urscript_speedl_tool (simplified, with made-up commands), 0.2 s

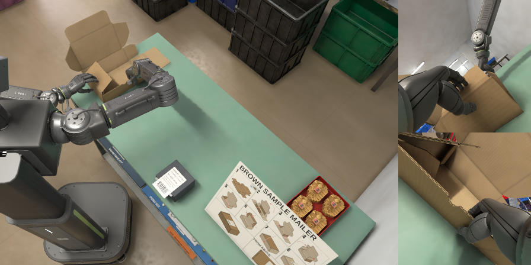R -266 1258 961, 5 100 -4, -69 6 72, 0, tips 13 32 103, 17 41 102, 5 42 103, -10 41 100, -23 43 92. L -437 1201 895, 57 66 48, -51 75 -43, 39, tips 13 -14 105, 18 -67 106, 4 -64 105, -10 -65 102, -23 -66 92. Base. Camera 2084, 4 88 48, 100 -4 0

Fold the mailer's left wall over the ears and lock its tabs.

right: speedl(in_tool([0.000, 0.000, 0.000, 0.00, 0.00, 0.00]), a=5)
right: rq_move(255)
right: set_thumb([0.000, 0.000, 0.000])
right: set_index([0.000, 0.000, 0.000])
right: set_middle([0.000, 0.000, 0.000])
right: set_ring([0.000, 0.000, 0.000])
right: set_little([0.000, 0.000, 0.000])
left: speedl(in_tool([0.010, 0.016, 0.043, -0.71, 0.02, -0.01]), a=5)
left: rq_move(122)
left: set_thumb([0.000, 0.006, 0.000])
left: set_index([-0.001, 0.005, -0.005])
left: set_middle([0.001, -0.007, 0.001])
left: set_ring([0.000, -0.006, 0.000])
left: set_little([0.000, -0.007, 0.000])
set_base([0.000, 0.000, 0.00])
